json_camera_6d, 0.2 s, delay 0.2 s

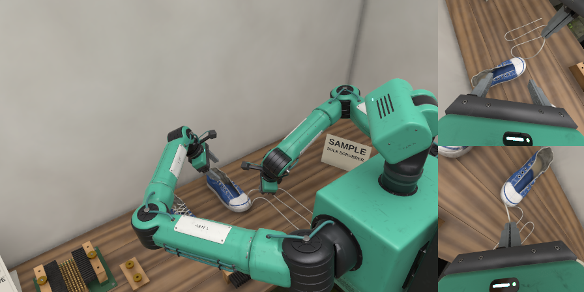R 158 158 1308, -13 51 85, 0 -86 51, 2. L -12 86 1342, 57 54 62, 7 72 -69, 79. Base. Camera 1073, -3 -81 -59
{"right": {"position": [0.158, 0.158, 1.308], "rotation": [-0.992, -0.063, -0.110, -0.003, -0.859, 0.513], "gripper": 0.002}, "left": {"position": [-0.012, 0.086, 1.342], "rotation": [0.817, -0.437, -0.376, 0.068, 0.721, -0.690], "gripper": 0.079}, "base": [0.000, 0.000, 0.000]}

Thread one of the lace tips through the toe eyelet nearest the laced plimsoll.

{"right": {"position": [0.097, 0.106, 1.330], "rotation": [-0.937, 0.101, -0.335, -0.227, -0.904, 0.363], "gripper": 0.000}, "left": {"position": [-0.014, 0.082, 1.327], "rotation": [0.683, -0.661, -0.311, 0.313, 0.650, -0.693], "gripper": 0.061}, "base": [0.000, 0.000, 0.000]}
